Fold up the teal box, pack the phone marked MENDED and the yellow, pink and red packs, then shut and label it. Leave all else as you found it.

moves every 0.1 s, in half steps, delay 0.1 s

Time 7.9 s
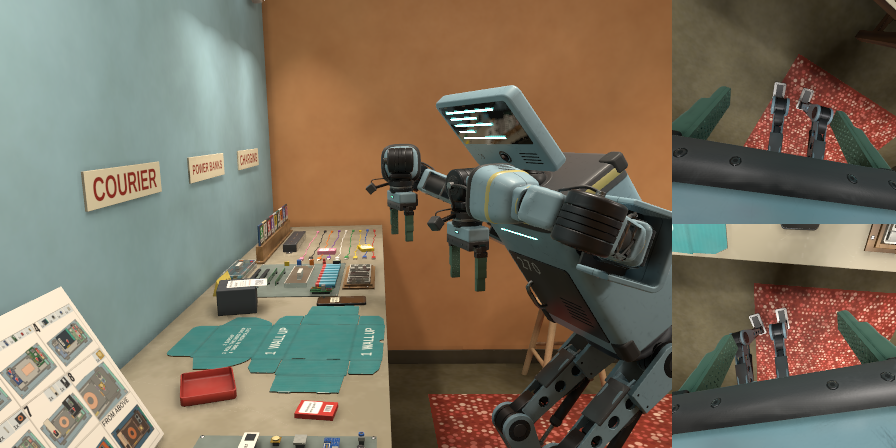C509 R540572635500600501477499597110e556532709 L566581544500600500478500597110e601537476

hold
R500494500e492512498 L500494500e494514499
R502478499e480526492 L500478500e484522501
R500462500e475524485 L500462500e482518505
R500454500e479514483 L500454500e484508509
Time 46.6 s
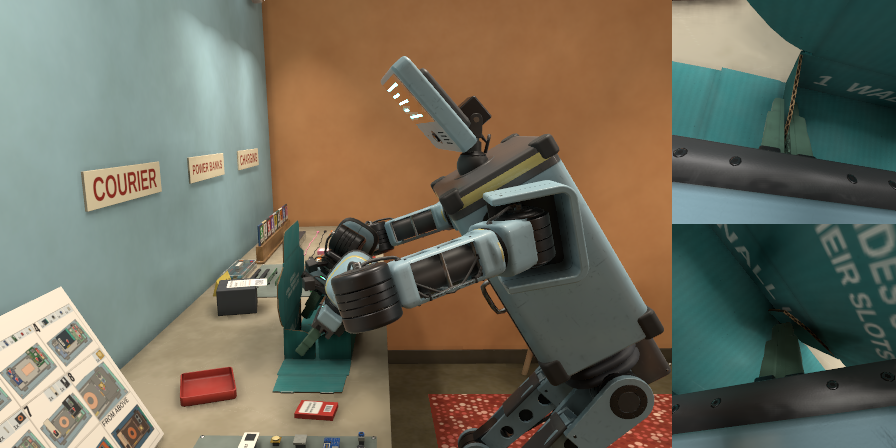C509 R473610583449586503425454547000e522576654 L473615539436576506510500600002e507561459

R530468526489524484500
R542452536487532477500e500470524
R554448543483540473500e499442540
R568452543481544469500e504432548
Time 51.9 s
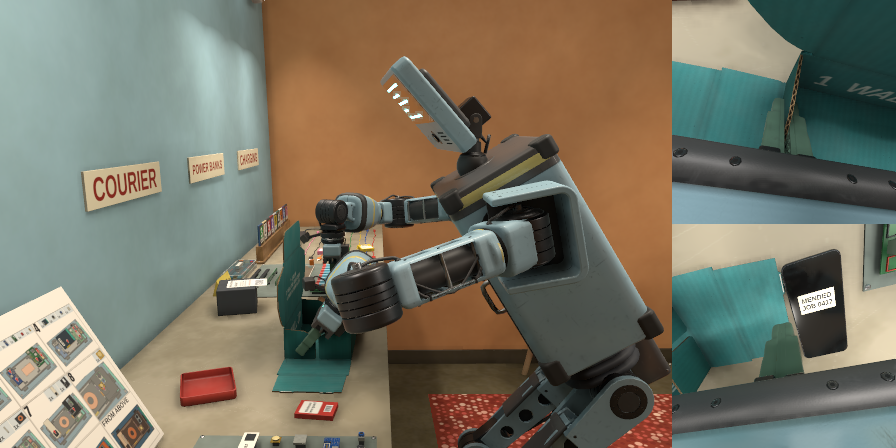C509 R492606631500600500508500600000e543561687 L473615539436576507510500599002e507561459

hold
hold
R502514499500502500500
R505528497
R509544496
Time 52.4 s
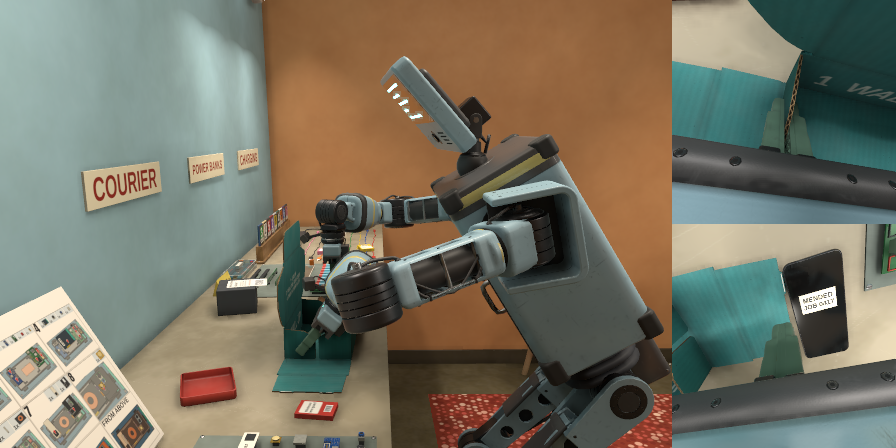C509 R492608631500600500509500600000e544563687 L473615539436576507510500599002e507561459

R509552496500502500500
R505550497
R502538499
R500526500
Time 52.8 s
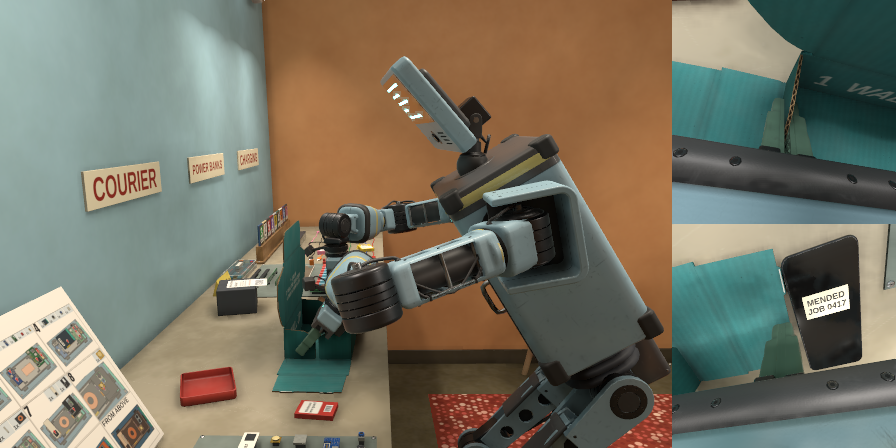C509 R494618630500600500510500599000e545567687 L473615539436576507510500599002e507561459

R498516501
R497508507
R499504516
R500504522
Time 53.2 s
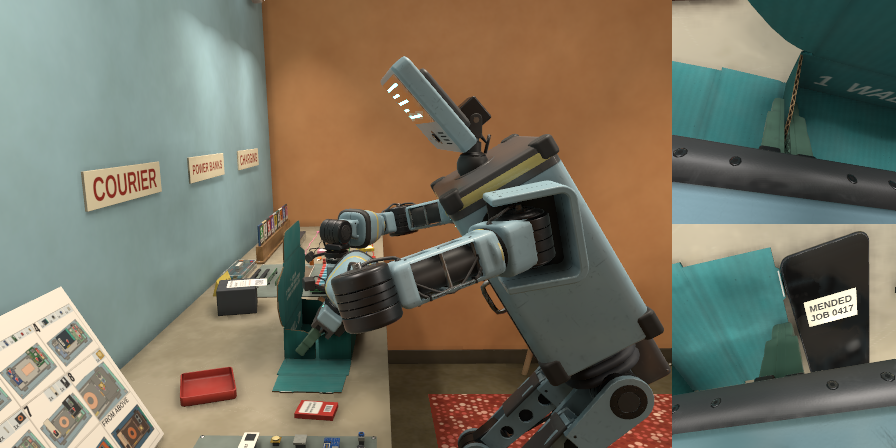C509 R494620630500600499510501599000e546567687 L473615539436576507510500599002e507561459

R500504524
R500504524
R502504523
R501508516
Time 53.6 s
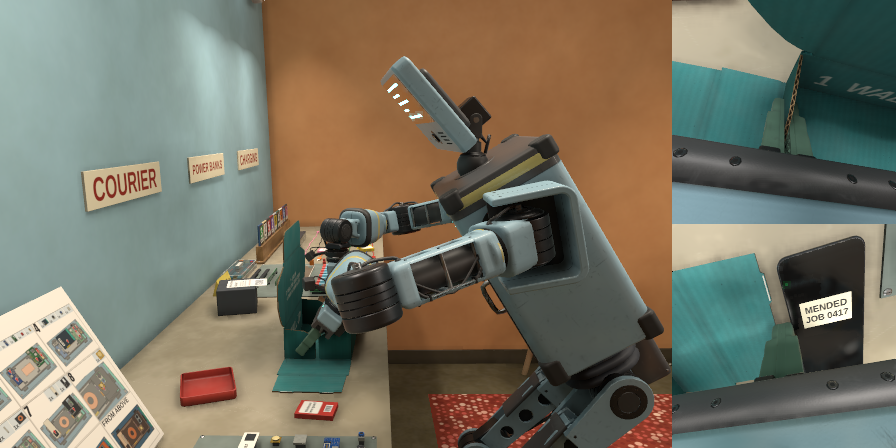C509 R495620635500600499510501599000e549567690 L473615539436576507510500599002e507561459

R499510506
hold
hold
R497506495
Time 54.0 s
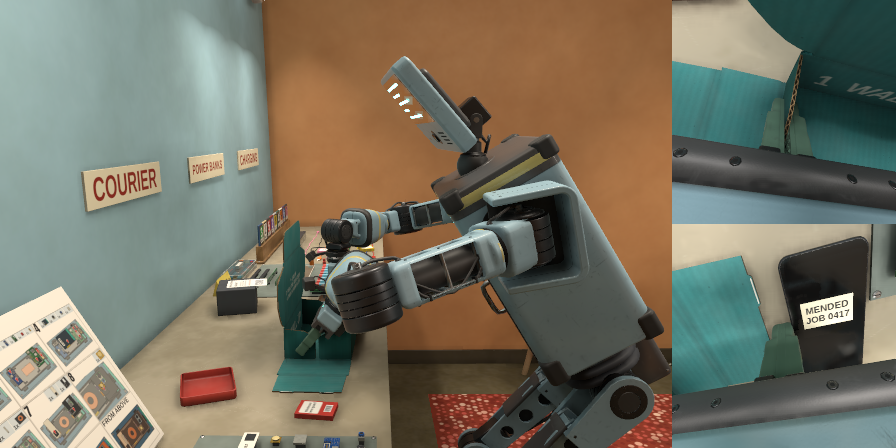C509 R495621636500600500510500599000e550567690 L473615539436576507510500599002e507561459

R496504488e492498496
R496506483e488496494
R496508483
R497506485
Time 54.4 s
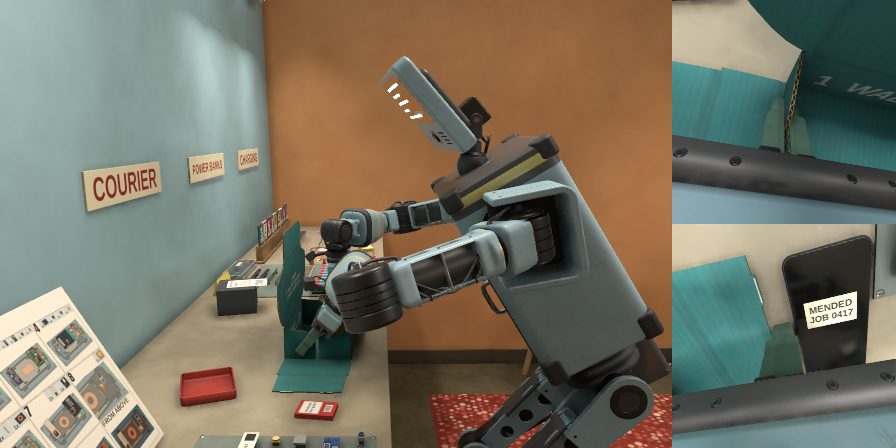C509 R495621635500600501511499599000e548566689 L473615539436576507510500599002e507561459

R497502485
R498498487
R498494490
R498488490
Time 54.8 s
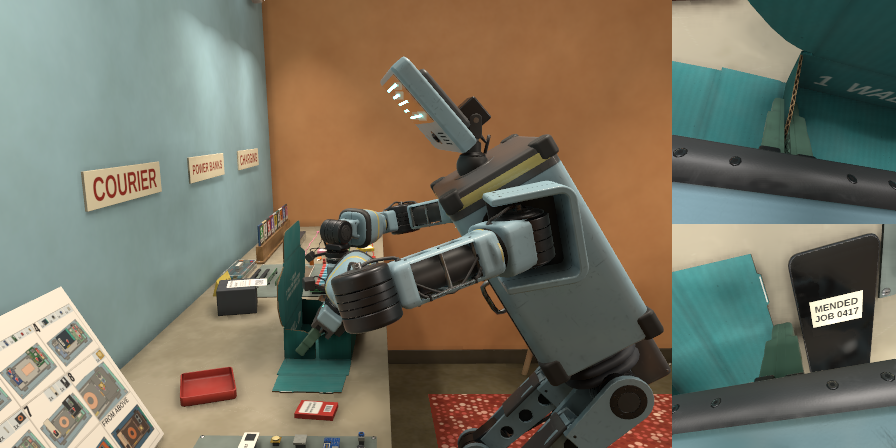C509 R495620634500600501511499599000e547566689 L473615539436576507510500599002e507561459

R498484490
R498482487491498501500
R496478483482498503500
R497476482482500503500
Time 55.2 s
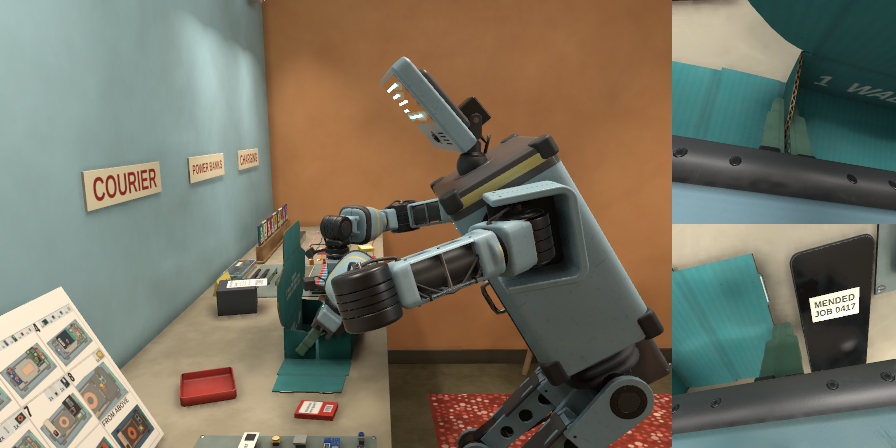C509 R495617633500600496510504599000e549565690 L473615539436576507510500599002e507561459

R495476479482500503500
R496476476475498503500
R495474475466498504500
R496478469460500506500
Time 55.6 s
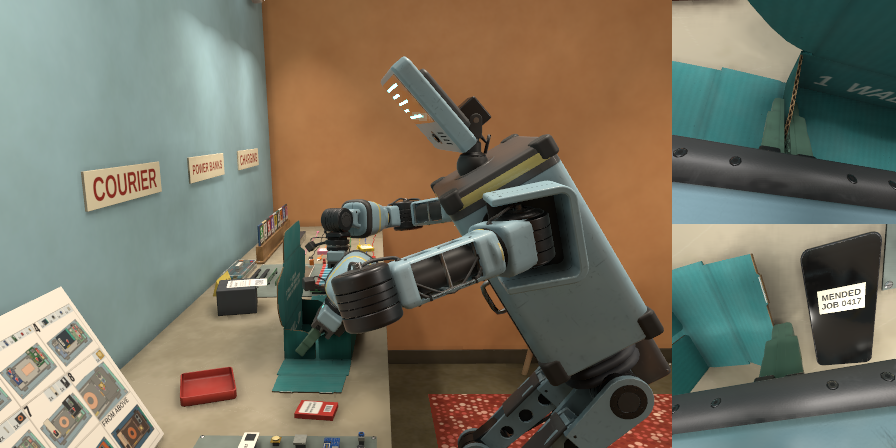C509 R494611631498598480510520598000e552564692 L473615539436576507510500599002e507561459

R495484465460500509510
R493490461460498509507
R492494464460498509514
R492496464462500509500
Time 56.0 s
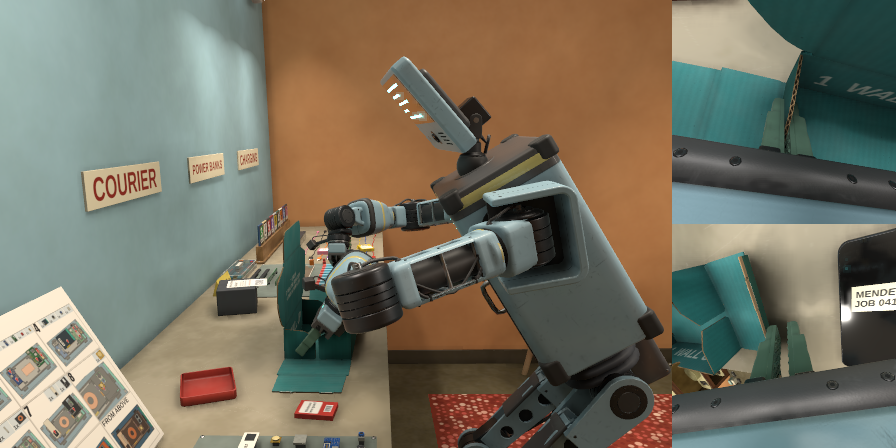C509 R493609624493588453507547588009e559566695 L473615539436576507510500599002e507561459

R494494460468500510526
R493488451476498512500
R490482444482498513531e491506494
R485482440492498513500
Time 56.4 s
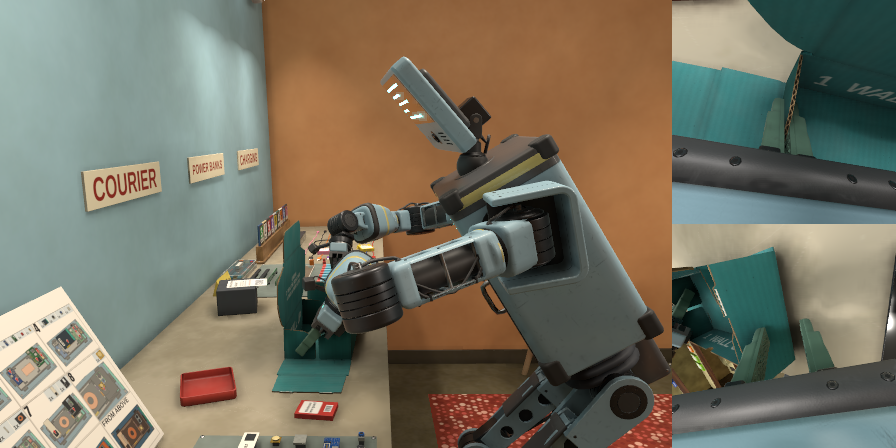C509 R492606615486577438502563578049e560569695 L473615539436576507510500599002e507561459

R481486438498498511521
R478492430
R480498422
R488504416502502503500
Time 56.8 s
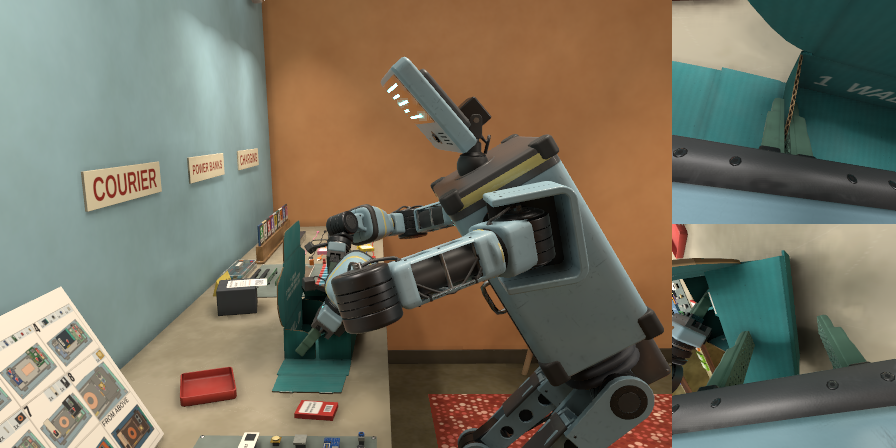C509 R489603600483575436498564577070e551572689 L473615539436576507510500599002e507561459

R497508419505502507500
R501510446516502509500
R497510478528506509495
R492510496537508511500
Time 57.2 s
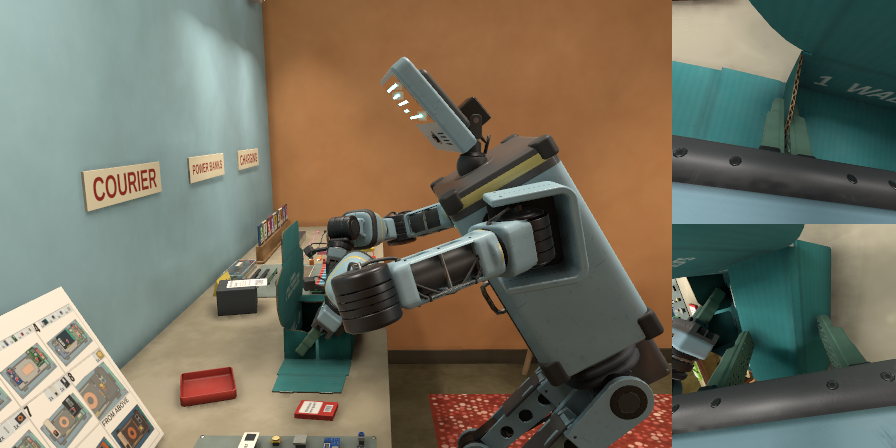C509 R488605588477581446497555583069e542573682 L473615539436576507510500599002e507561459

R492510498537508511492
R490512500534508510500
R488514501532510512494
R488516504534510513496e463484465
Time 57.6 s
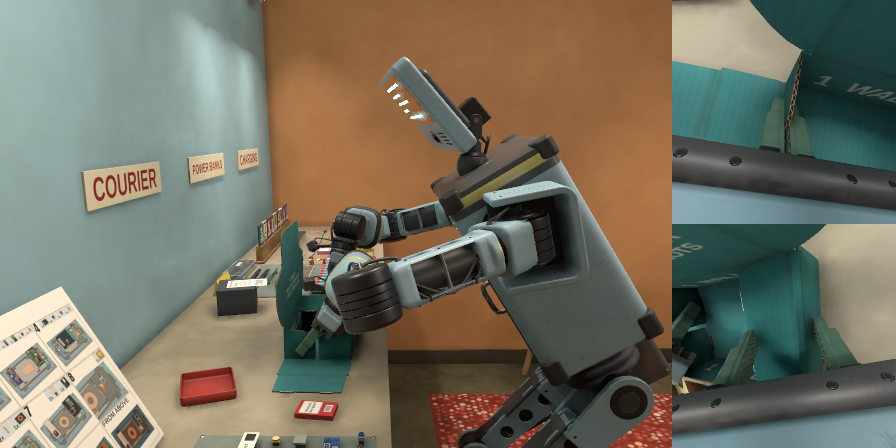C509 R487606588467589469499532595055e534570675 L473615539436577507510500599002e507561459

R488518504534510513496
R487518506526510513495
R488516508521508512493
R490518510518508512500
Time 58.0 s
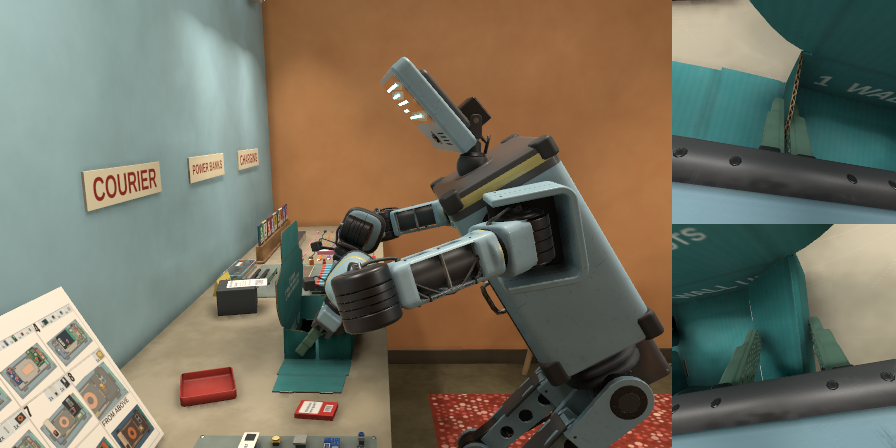C509 R485609589456589490504513599048e528569668 L473615539436577507510500599002e507561459

R490518510516508513491
R487518514517508517500
R486518519518508522494
R492516523512506514500
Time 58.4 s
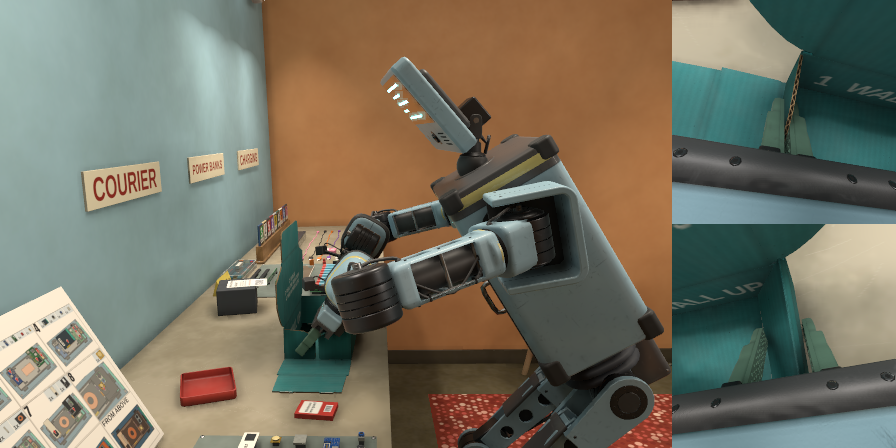C509 R483613592445583504509502600034e526570665 L473615539436577507510500599002e507561459

R498512518503502505493
R497516509
R496520505502502499494
R497526502
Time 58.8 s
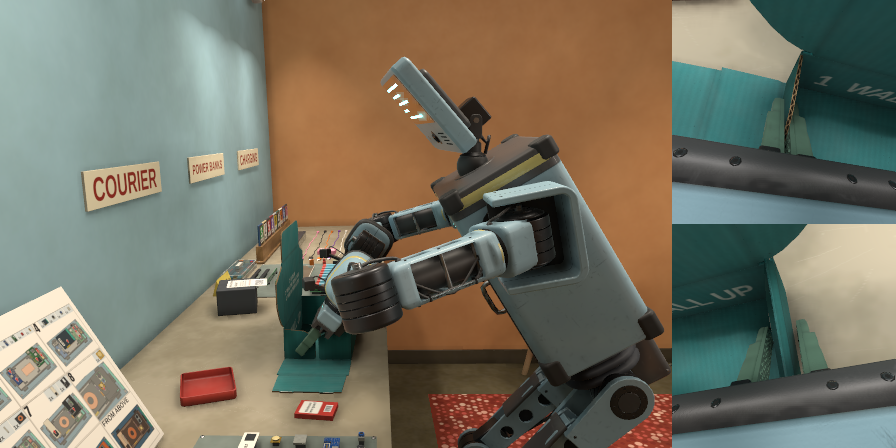C509 R483614593442582505510501600022e527572666 L473615539436577507510500599002e507561459

R497526499
R497526499
hold
hold
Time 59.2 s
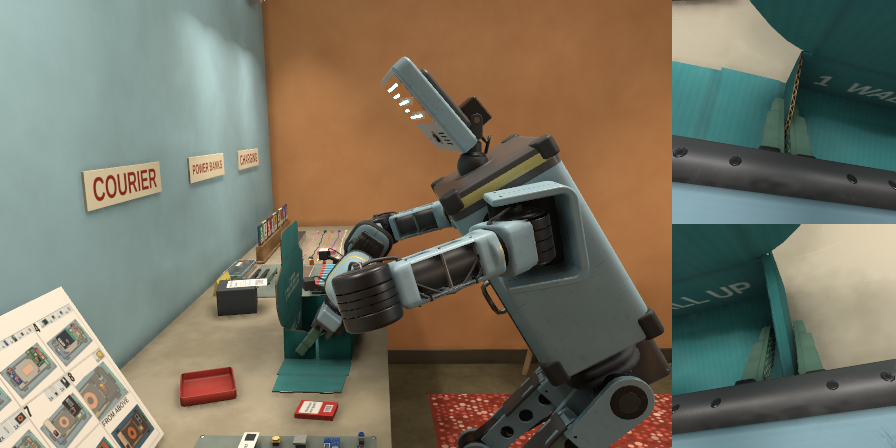C509 R483615593444583505510501600022e527572666 L473615539436577507510500599002e507561459

hold
hold
hold
R493524497502500503505
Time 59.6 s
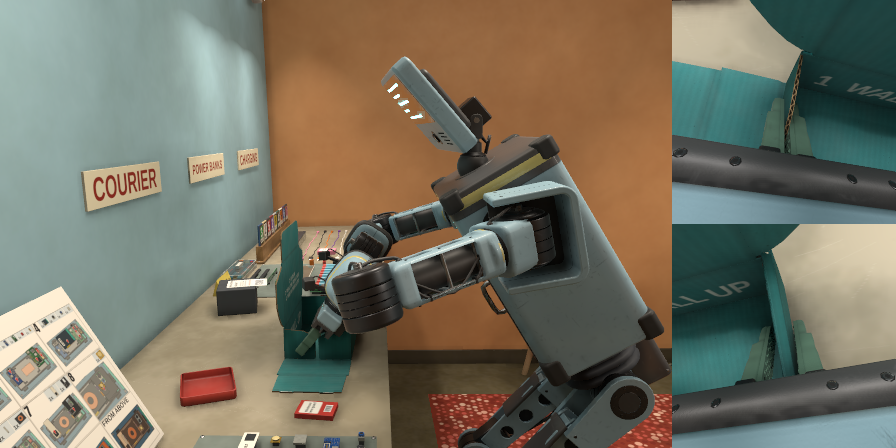C509 R483616593445583505510501600022e527572666 L473615539436577507510500599002e507561459

R494526495
R494526495
hold
hold
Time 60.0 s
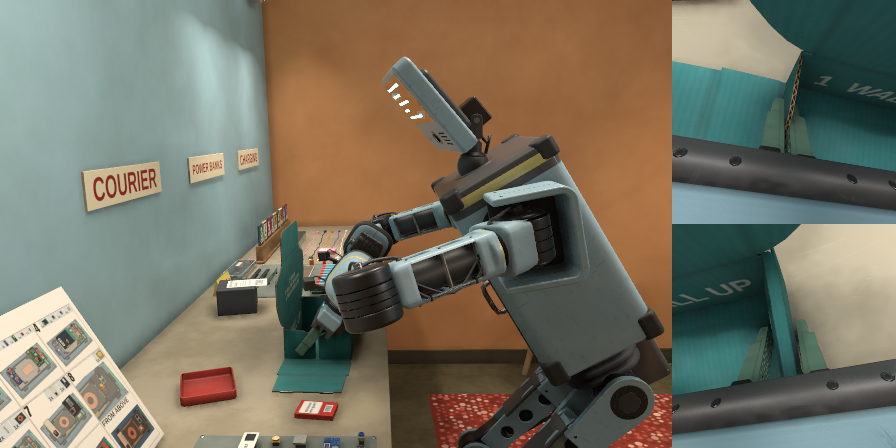C509 R483616592445583505509501600027e527572665 L473615539436577507510500599002e507561459

R493524497
hold
hold
R496514505502502506496e501500502
R500506510502504506500
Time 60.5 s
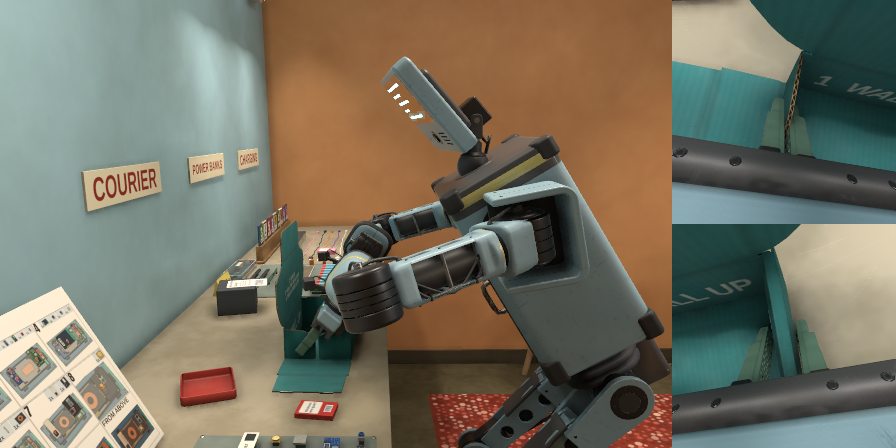C509 R483616592445583504509501600027e527572666 L473615539436577507510500599002e507561459

R501506512
R500508510502502503496
hold
R499510506499498503496
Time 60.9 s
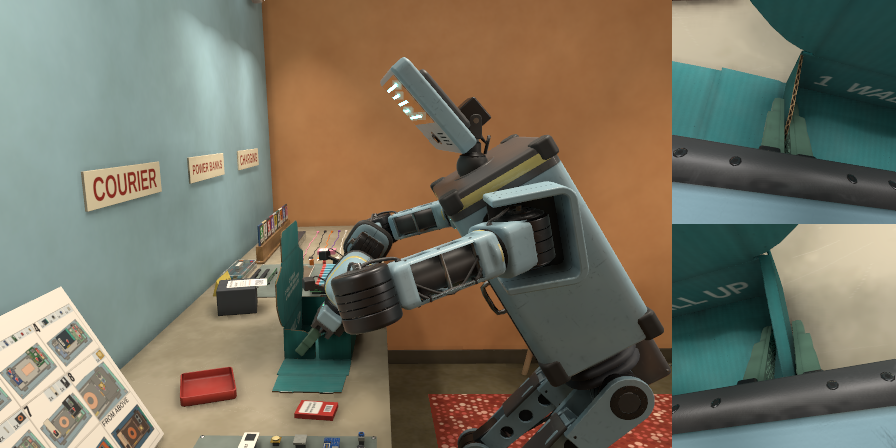C509 R483615593444583507511500599019e527571666 L473615539436577507510500599002e507561459

R501508504499498503500
R501510504501498502496
hold
R499510503499498503497
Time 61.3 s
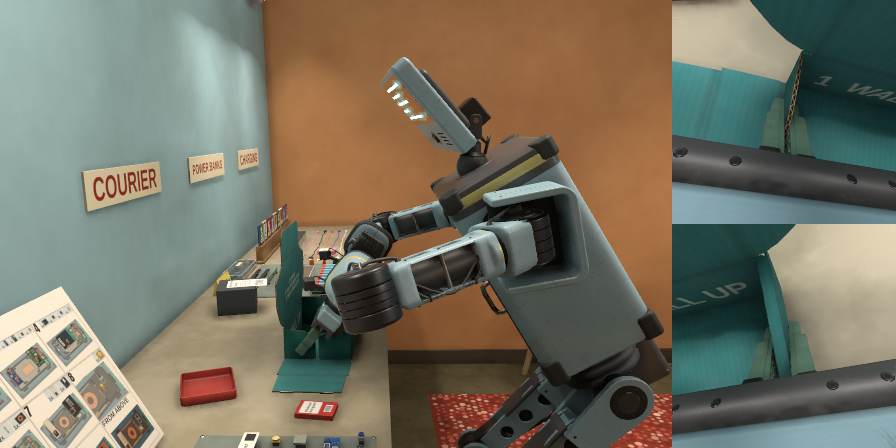C509 R483615594444582506511500599012e527571666 L473615539436577507510500599002e507561459

hold
R498510501501500502497
hold
R500512500
R500524500
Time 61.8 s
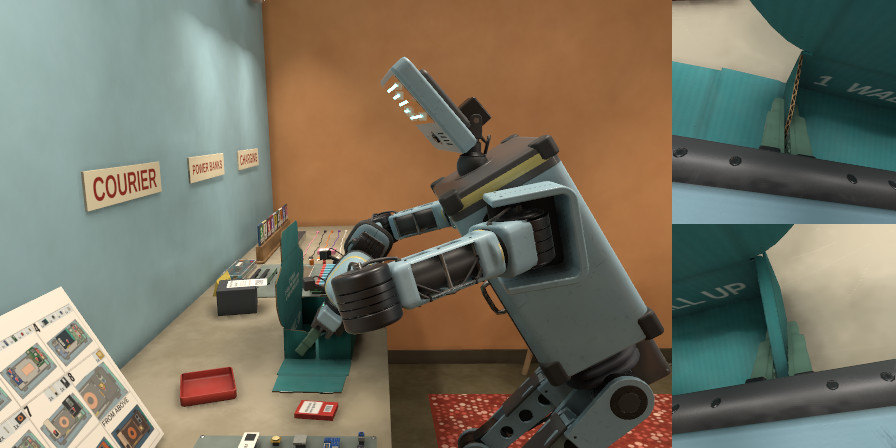C509 R483615594444582506511500599009e527571666 L473615539436577507510500599002e507561459

R498534501
R498538501
R500538500500500500507
R500540500
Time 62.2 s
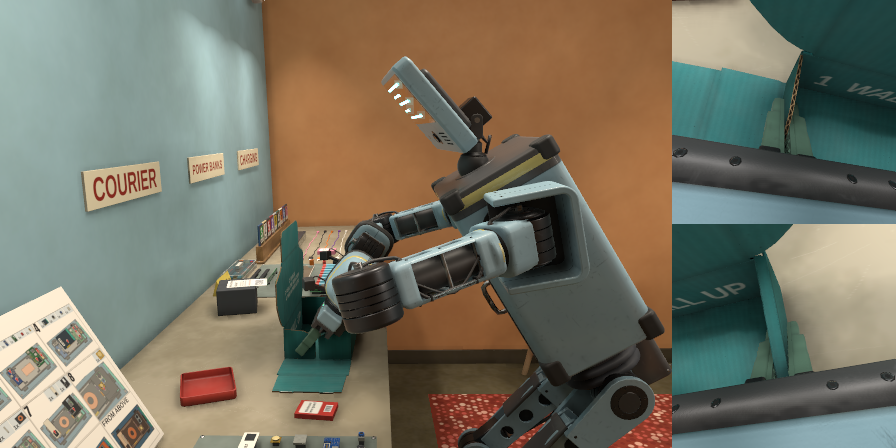C509 R483616594444582505511501599016e528572667 L473615539436577507510500599002e507561459

R498538501
R497540502
R496542501
hold
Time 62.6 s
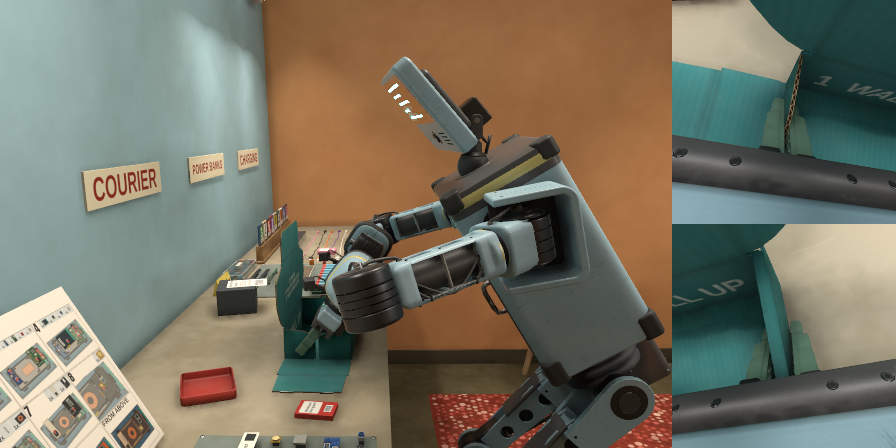C509 R483617594446584504511502599016e528572667 L473615539436577507510500599002e507561459

R496540501505500507500
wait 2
R494532502
R495524503504500509496
R495522503
